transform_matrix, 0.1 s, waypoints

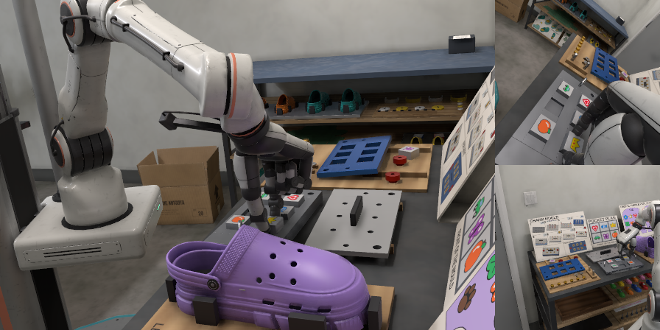R 478 -353 845, 0 0 -100, 44 90 0, 15, tips 22 41 176, 22 90 178, 10 64 88, -14 61 79, -31 60 72. Base. Camera 481 -1199 1224, -3 95 -31, 99 0 -11
matrix: -0.896 0.444 0.000 0.478 0.444 0.896 0.000 -0.353 0.000 0.000 -1.000 0.845; gripper: 0.015; thumb: 0.022 0.041 0.176; index: 0.022 0.090 0.178; middle: 0.010 0.064 0.088; ring: -0.014 0.061 0.079; little: -0.031 0.060 0.072
base: 0.000 0.000 0.000

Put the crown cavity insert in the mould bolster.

matrix: -0.900 0.436 -0.005 0.478 0.436 0.900 0.005 -0.353 0.006 0.002 -1.000 0.845; gripper: 0.001; thumb: 0.022 0.040 0.176; index: 0.022 0.089 0.178; middle: 0.009 0.064 0.088; ring: -0.014 0.062 0.079; little: -0.030 0.059 0.073
